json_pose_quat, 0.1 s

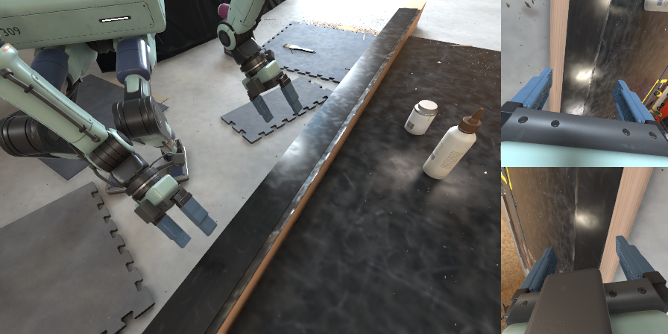R 394 184 216, 55 54 -64, -24 -63 -74, 94. L 120 439 266, 42 42 -80, 57 57 60, 94. Camera 651 269 678, -66 9 -75, 19 98 -5
{"right": {"position": [0.394, 0.184, 0.216], "rotation": [0.364, -0.875, 0.228, -0.221], "gripper": 0.094}, "left": {"position": [0.120, 0.439, 0.266], "rotation": [0.120, 0.365, 0.876, 0.291], "gripper": 0.094}}

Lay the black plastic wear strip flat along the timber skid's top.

{"right": {"position": [0.390, 0.178, 0.243], "rotation": [0.341, -0.894, 0.139, -0.253]}, "left": {"position": [0.116, 0.435, 0.297], "rotation": [0.108, 0.368, 0.887, 0.258]}}
